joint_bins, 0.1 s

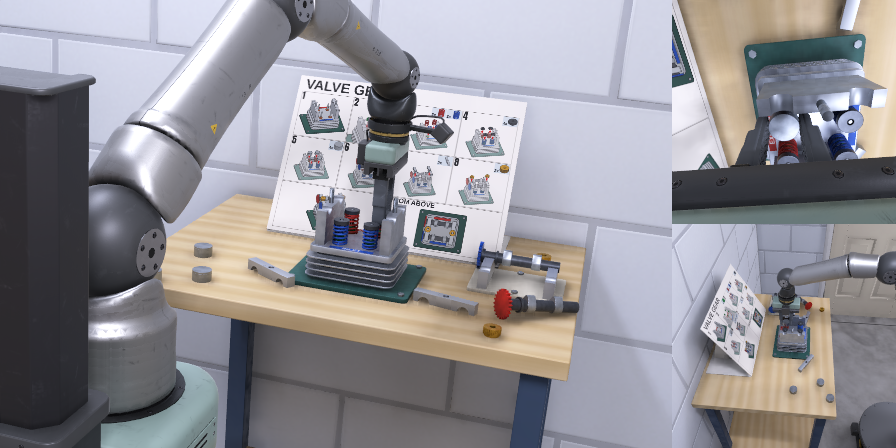R joints 9 48 -6 67 5 65 74, 675 -143 104, 0 0 -100, -100 0 0, 29. Torso joints 518. Camera -808 -461 545, 92 24 -29, 28 -96 8

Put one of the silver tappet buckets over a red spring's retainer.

128 128 128 128 128 128 128 94 128
